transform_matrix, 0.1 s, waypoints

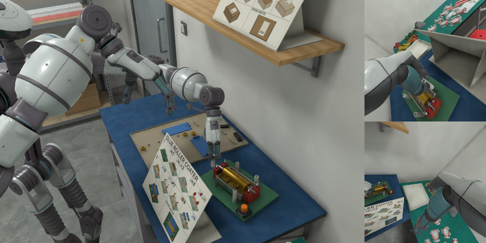R 637 -106 645, 0 0 -100, 100 0 0, 119, tips 21 -14 152, 30 130 154, 6 130 155. L 709 246 194, -1 -1 -100, -48 88 0, 8, tips 21 -43 153, 30 -71 155, 6 -72 154. Base. Camera 1058 -808 1118, -34 76 -56, 92 38 -6
right matrix: 0.001 1.000 -0.002 0.637 1.000 -0.001 0.004 -0.106 0.004 -0.002 -1.000 0.645; gripper: 0.119; thumb: 0.021 -0.014 0.152; index: 0.030 0.130 0.154; middle: 0.006 0.130 0.155
left matrix: -0.878 -0.479 -0.008 0.709 -0.479 0.878 -0.006 0.246 0.010 -0.001 -1.000 0.194; gripper: 0.008; thumb: 0.021 -0.043 0.153; index: 0.030 -0.071 0.155; middle: 0.006 -0.072 0.154
base: 0.000 0.000 0.000

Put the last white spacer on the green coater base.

right matrix: 0.001 1.000 -0.001 0.637 1.000 -0.001 0.001 -0.106 0.001 -0.001 -1.000 0.645
left matrix: -0.883 -0.469 0.002 0.718 -0.469 0.883 -0.005 0.240 0.001 -0.006 -1.000 0.186; gripper: 0.000; thumb: 0.022 -0.049 0.151; index: 0.030 -0.067 0.153; middle: 0.006 -0.069 0.153
base: 0.000 0.000 0.001
